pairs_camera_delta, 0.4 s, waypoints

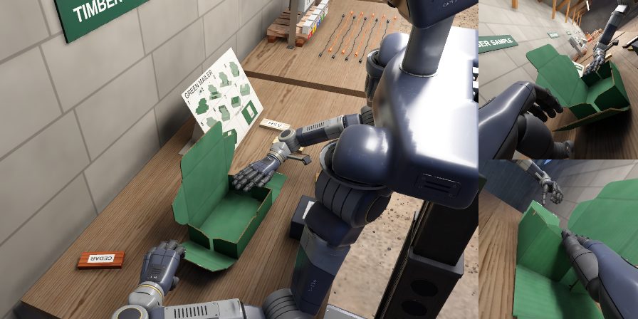R 54 119 1302, -36 93 12, -55 -11 -83, 27, tips 48 106 75, 26 141 100, 4 154 102, -17 145 97, -39 124 84. L -146 256 929, 10 26 96, -13 96 -25, 44, tips 14 -17 125, 21 -76 125, 4 -76 125, -13 -76 122, -28 -79 109. Base. Camera 1767, -1 -78 -63

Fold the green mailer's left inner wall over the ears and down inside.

R: position x=+1 y=+5 z=+5 rotation rx=+0.4 ry=+0.6 rz=-0.7 grip=+1 thumb thumb_x=+2 thumb_y=-1 thumb_z=+2 index index_x=+0 index_y=+3 index_z=-4 ring ring_x=-1 ring_y=+0 ring_z=+0 little little_x=-1 little_y=-3 little_z=+3 | L: position x=-4 y=+7 z=-2 grip=-1 thumb thumb_x=+0 thumb_y=-1 thumb_z=+0 index index_x=+0 index_y=+0 index_z=+0 middle middle_x=+0 middle_y=+1 middle_z=+0 ring ring_x=+0 ring_y=+0 ring_z=+0 little little_x=+0 little_y=+0 little_z=+0 | base forward=+0 left=+0 turn_left=+0.0
